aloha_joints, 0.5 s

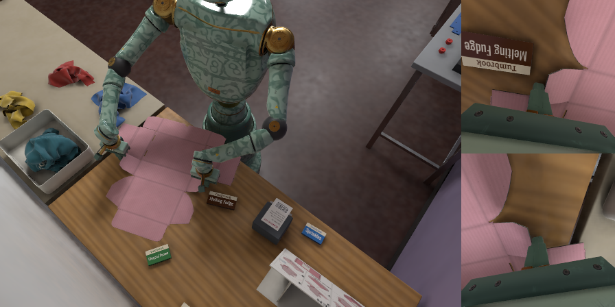R joints 61 27 -65 57 89 -95 48, 563 -262 28, 0 0 -100, 13 -99 1, 0. L joints 67 24 -85 73 93 -91 85, 511 144 27, 1 1 -100, 13 -99 -1, 0. Torso joints 377. Base. Camera 1014 504 1334, -45 -22 -86, -44 90 0
[1.163, 0.415, -1.489, 1.277, 1.623, -1.583, 1.492, 0.00, 1.058, 0.476, -1.136, 1.002, 1.550, -1.663, 0.831, 0.00, 0.377, 0.000, 0.000, 0.000]

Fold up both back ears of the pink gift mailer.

[1.239, 0.281, -1.490, 1.236, 1.697, -1.679, 1.602, 0.01, 1.119, 0.444, -1.196, 1.157, 1.630, -1.783, 1.068, 0.00, 0.376, 0.000, 0.000, 0.000]
